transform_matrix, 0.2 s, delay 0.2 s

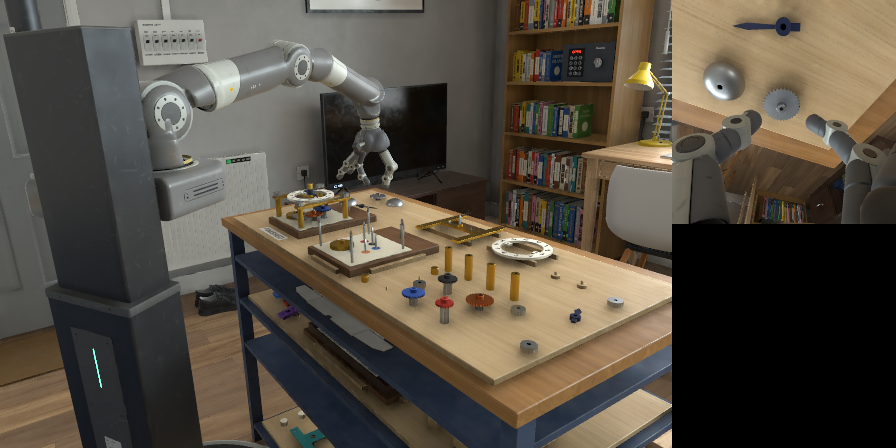R 846 -116 80, 11 -2 -99, 17 99 0, 51, tips 0 -38 176, 30 124 157, 0 36 178, -30 125 157. Base. Camera -692 -810 461, 84 46 -30, 47 -88 -5
matrix: -0.978 0.172 0.114 0.846 0.171 0.985 -0.021 -0.116 -0.116 -0.001 -0.993 0.080; gripper: 0.051; thumb: 0.000 -0.038 0.176; index: 0.030 0.124 0.157; middle: 0.000 0.036 0.178; ring: -0.030 0.125 0.157
base: 0.000 0.000 0.000

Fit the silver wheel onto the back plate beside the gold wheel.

matrix: -0.978 0.170 0.125 0.847 0.169 0.985 -0.020 -0.117 -0.126 0.001 -0.992 0.076; gripper: 0.050; index: 0.030 0.125 0.157; middle: 0.000 0.035 0.178
